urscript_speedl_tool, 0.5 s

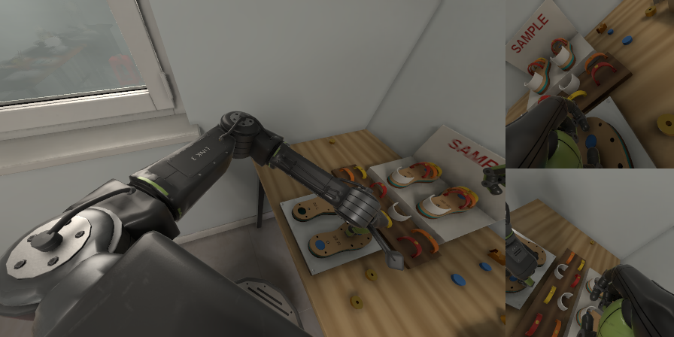R 470 283 162, 1 100 -1, -21 1 98, 10, tips 17 29 106, 17 65 108, 7 44 74, -10 40 66, -21 39 60. L 312 501 189, 0 100 4, -96 2 -28, 14, tips 17 -26 107, 18 -66 108, 7 -45 64, -10 -43 57, -22 -41 52. Base. Head 29 49. Camera 535, 0 75 66, 100 0 0

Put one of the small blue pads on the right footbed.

speedl(in_tool([0.000, 0.000, 0.000, 0.00, 0.00, 0.00]), a=5) # right
rq_move(227) # right
set_thumb([0.000, 0.000, 0.000]) # right
set_index([0.000, 0.000, 0.000]) # right
set_middle([0.000, 0.000, 0.000]) # right
set_ring([0.000, 0.000, 0.000]) # right
set_little([0.000, 0.000, 0.000]) # right
speedl(in_tool([-0.002, 0.000, -0.015, 0.00, 0.00, 0.00]), a=5) # left
rq_move(215) # left
set_thumb([0.002, -0.010, -0.002]) # left
set_index([0.001, 0.008, -0.002]) # left
set_middle([0.000, 0.000, 0.007]) # left
set_ring([0.000, 0.003, 0.009]) # left
set_little([0.003, 0.000, 0.007]) # left
set_base([0.000, 0.000, 0.000])
set_head([0.00, 0.00])
